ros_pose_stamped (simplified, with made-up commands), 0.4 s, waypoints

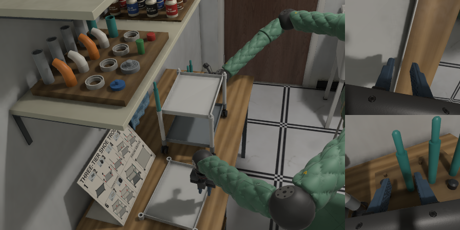R 945 -325 121, 90 -15 -41, -17 -99 0, 43. L 698 394 67, 0 0 -100, -100 6 0, 30. Base. Camera 446 1259 1298, 29 -70 -65, -95 -30 -10
right_pose: {position: {x: 0.9453, y: -0.3245, z: 0.1207}, orientation: {x: 0.837, y: -0.072, z: 0.541, w: 0.046}}
right_gripper: {position: 0.0426}
left_pose: {position: {x: 0.6980, y: 0.3936, z: 0.0665}, orientation: {x: 0.685, y: -0.728, z: 0.001, w: 0.001}}
left_gripper: {position: 0.0295}
base: {forward: 0.0000, left: 0.0000, turn_left: 0.000}

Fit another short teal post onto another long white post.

right_pose: {position: {x: 0.9448, y: -0.3318, z: 0.0916}, orientation: {x: 0.836, y: -0.084, z: 0.540, w: 0.054}}
left_pose: {position: {x: 0.6982, y: 0.3936, z: 0.0663}, orientation: {x: 0.685, y: -0.728, z: 0.001, w: 0.001}}
base: {forward: 0.0000, left: 0.0001, turn_left: 0.000}
